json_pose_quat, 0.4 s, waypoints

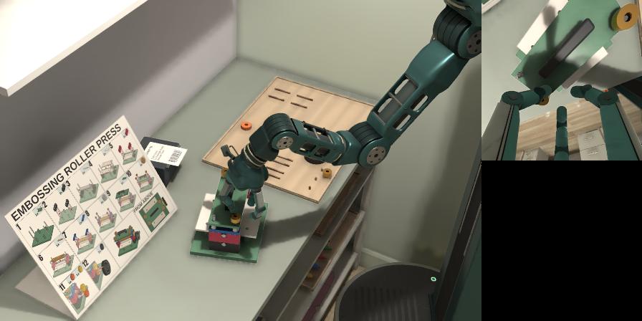R 547 235 143, 0 0 -100, -98 -19 0, 36, tips 0 -28 153, 22 13 152, -22 13 152. Base. Camera 451 1415 1303, 7 -76 -65, -99 -10 1
{"arm": {"position": [0.547, 0.235, 0.143], "rotation": [0.001, -0.771, 0.637, 0.002], "gripper": 0.036, "thumb": [0.000, -0.028, 0.153], "index": [0.022, 0.013, 0.152], "middle": [-0.022, 0.013, 0.152]}, "base": [0.000, 0.000, 0.000]}

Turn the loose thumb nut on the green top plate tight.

{"arm": {"position": [0.533, 0.264, 0.143], "rotation": [-0.001, -0.772, 0.635, 0.001], "gripper": 0.033, "thumb": [0.000, -0.024, 0.152], "index": [0.022, 0.012, 0.152], "middle": [-0.021, 0.013, 0.152]}}
